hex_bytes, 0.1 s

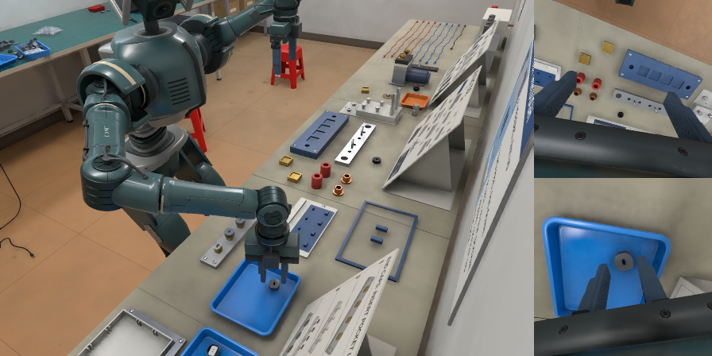R -8 687 546, 0 100 0, 99 0 -11, 35. L 40 403 1092, 0 100 0, 39 0 92, 110. Base. Camera 725, -2 60 80, 100 3 0

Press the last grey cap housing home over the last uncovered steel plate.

7FA80581B800800800AF1800800800800800800000800800800
